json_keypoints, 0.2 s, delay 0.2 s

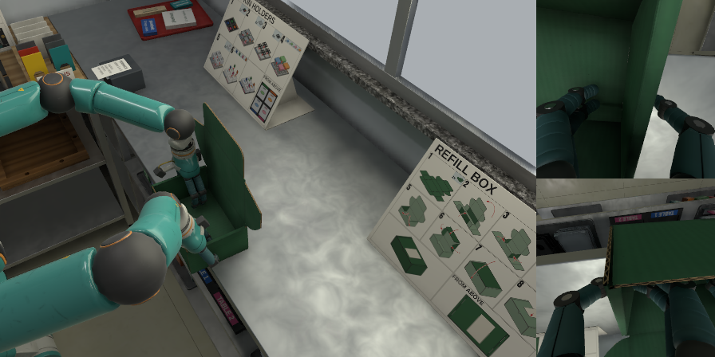R 561 -120 39, 38 5 -93, 4 100 7, 20, tips 0 -20 143, 12 18 144, -12 16 144. L 611 96 21, 0 4 -100, 0 100 4, 73, tips 0 45 145, 12 -45 146, -12 -44 146. Base. Camera 334 -738 948, 37 59 -72, 84 -54 0
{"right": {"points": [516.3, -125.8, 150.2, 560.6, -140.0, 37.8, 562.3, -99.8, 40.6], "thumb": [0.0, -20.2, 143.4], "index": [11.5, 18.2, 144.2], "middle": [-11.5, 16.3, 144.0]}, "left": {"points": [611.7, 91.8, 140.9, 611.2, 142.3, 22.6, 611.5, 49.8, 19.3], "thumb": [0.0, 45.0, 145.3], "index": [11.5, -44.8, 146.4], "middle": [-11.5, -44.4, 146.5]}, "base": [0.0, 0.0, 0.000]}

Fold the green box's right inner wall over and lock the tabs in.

{"right": {"points": [516.9, -124.1, 149.4, 560.6, -144.7, 36.3, 562.8, -90.9, 40.2], "thumb": [0.0, -25.8, 145.8], "index": [11.5, 25.5, 147.6], "middle": [-11.5, 23.2, 146.6]}, "left": {"points": [612.1, 89.8, 132.4, 610.7, 144.3, 15.3, 611.1, 48.9, 9.9], "thumb": [0.0, 45.2, 145.2], "index": [11.5, -48.1, 146.6], "middle": [-11.5, -46.4, 148.5]}, "base": [0.0, 0.1, 0.000]}
